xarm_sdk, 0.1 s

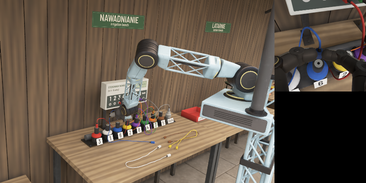R 857 -20 168, 70 -50 -51, -56 -83 4, 7, tips 0 -18 158, 30 95 176, 0 13 160, -30 94 176. Camera -219 1373 868, 53 -80 -28, -82 -57 8
arm.set_servo_cartesian([856.7, -20.2, 167.8, 175.8, -59.3, -30.4])
arm.set_gripper_position(38)
arm.move_thumb(0.0, -17.6, 157.7)
arm.move_index(30.3, 94.6, 175.8)
arm.move_middle(0.0, 12.5, 159.5)
arm.move_ring(-30.3, 94.2, 175.9)

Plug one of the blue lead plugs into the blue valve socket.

arm.set_servo_cartesian([855.3, -19.8, 165.3, 175.3, -59.5, -29.9])
arm.set_gripper_position(0)
arm.move_thumb(0.0, -0.2, 146.1)
arm.move_index(30.3, 94.7, 175.8)
arm.move_middle(0.0, -14.1, 141.7)
arm.move_ring(-30.3, 94.3, 175.9)
